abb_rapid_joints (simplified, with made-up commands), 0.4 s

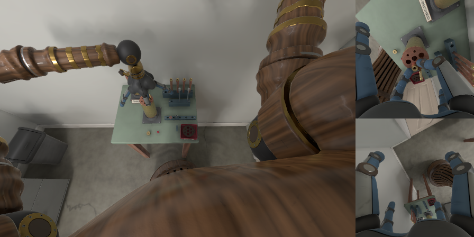R joints 30 107 84 116 72 87 -57, 108 -751 427, 0 0 -100, 0 100 0, 195, tips 0 -110 179, 109 0 179, 0 109 179, -109 0 179. L joints 25 89 -101 116 -93 79 86, 528 -25 216, -4 -2 -100, 99 -10 -4, 21, tips 0 20 178, 136 0 165, 0 -20 179, -132 0 168. Torso joints 465. Base. Camera 93 -26 827, 39 -16 -91, -37 -93 0
T_ROB_R: MoveAbsJ [30.2,107.2,84.4,116.4,72.2,87.4,-57.0], v10, fine, tool0;
T_ROB_R: g_MoveTo 195.4;
T_ROB_R: Set_thumb [0.0,-109.6,178.9];
T_ROB_R: Set_index [109.4,0.0,179.0];
T_ROB_R: Set_middle [0.0,109.4,179.0];
T_ROB_R: Set_ring [-109.4,0.0,179.0];
T_ROB_L: MoveAbsJ [24.7,89.3,-100.5,115.8,-93.3,79.5,85.6], v10, fine, tool0;
T_ROB_L: g_MoveTo 20.5;
T_ROB_L: Set_thumb [0.0,20.0,178.1];
T_ROB_L: Set_index [136.2,0.0,165.3];
T_ROB_L: Set_middle [0.3,-20.2,178.7];
T_ROB_L: Set_ring [-132.0,-0.1,168.1];
Set_torso [464.9];
Set_base [0.0,0.0,0.0];

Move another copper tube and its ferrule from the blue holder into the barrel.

T_ROB_L: MoveAbsJ [24.8,90.0,-99.8,116.1,-92.4,79.9,85.7], v30, fine, tool0;
T_ROB_L: g_MoveTo 26.3;
T_ROB_L: Set_thumb [0.0,23.1,179.2];
T_ROB_L: Set_index [144.9,0.0,158.0];
T_ROB_L: Set_middle [0.3,-23.3,178.7];
T_ROB_L: Set_ring [-145.6,-0.1,157.8];
Set_base [0.0,-0.1,0.0];
